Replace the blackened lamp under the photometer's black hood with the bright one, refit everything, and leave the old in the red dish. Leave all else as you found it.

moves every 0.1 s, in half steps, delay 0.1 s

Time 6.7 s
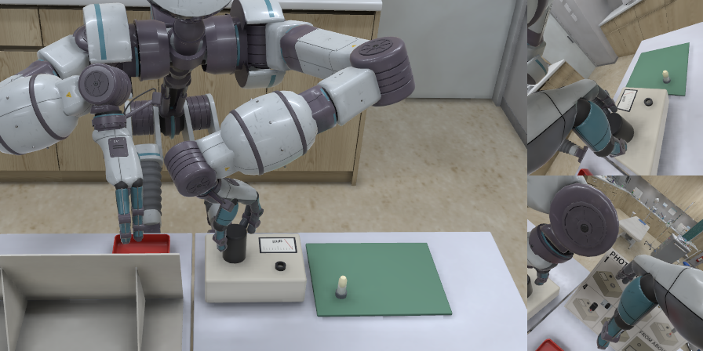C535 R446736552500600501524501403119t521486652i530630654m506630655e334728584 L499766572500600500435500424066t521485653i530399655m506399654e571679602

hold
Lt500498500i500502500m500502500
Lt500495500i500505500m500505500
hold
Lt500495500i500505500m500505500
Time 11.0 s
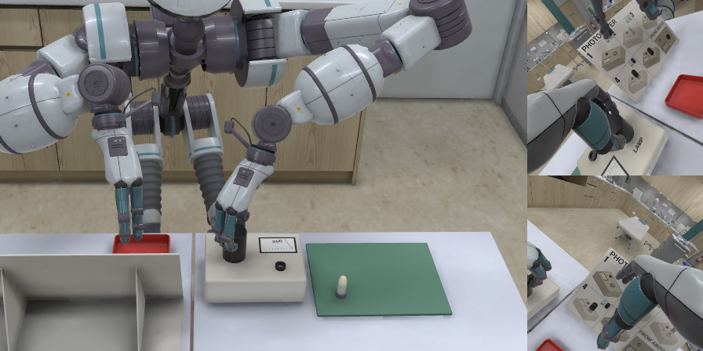C535 R446736552500600501524501403119t521486652i530630654m506630655e334728584 L498766573499600501536500593044t521476653i530411655m506410655e606665643

L505502497501402498500e440500421
L503502497501396496500
L505502497501390496500e400474403
L505502497501388496500
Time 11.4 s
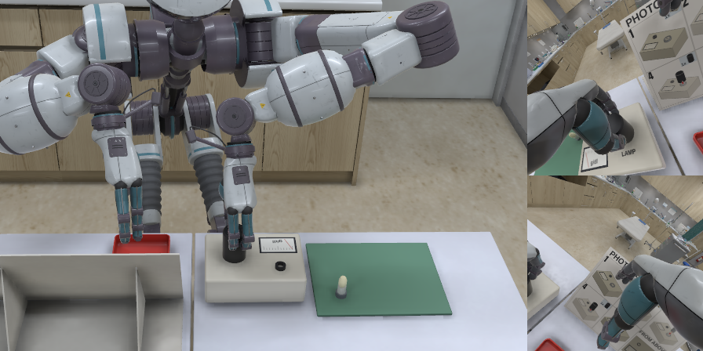C535 R445736552500600501524501403119t521486652i530630654m506630655e334728584 L498766573498600500466499594044t522476653i530411655m506411655e597669628

L506502500501386496500e398492415
L504500501502404494500
L504500501502446494500
Li499510498m501504499
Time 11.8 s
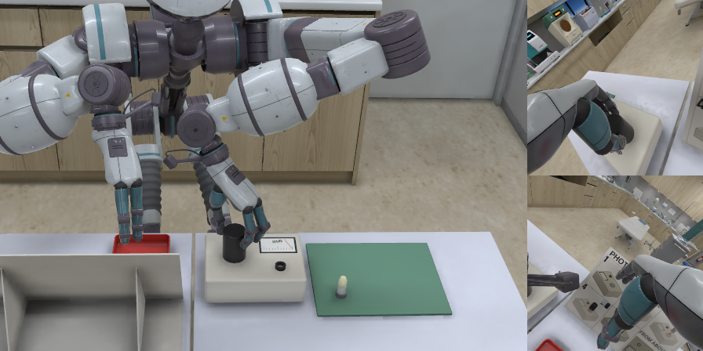C535 R445736552500600501524501403119t521486652i530630654m506630655e334728584 L498766572499600499412500547044t522477653i530412655m506411654e579668612

hold
hold
Lt500488498i500506499m500502499
L503502503500504500500t500498500i500501500m500501500
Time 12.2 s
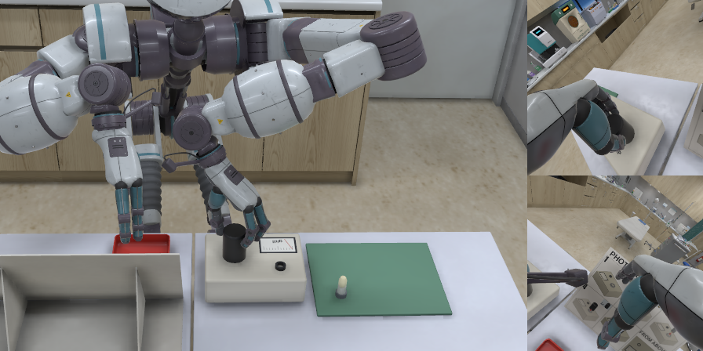C535 R446736552500600501524501403119t521486652i530630654m506630655e334728584 L498766572500600499411500545045t522477653i530412655m506411654e576668610

L503502503500506500500t500501500i500499500m500499500
L504502501502508501500
L502502501502510501500t499500500i500499500m500499500
L499502502500516500500t498500500i500499500m500498500
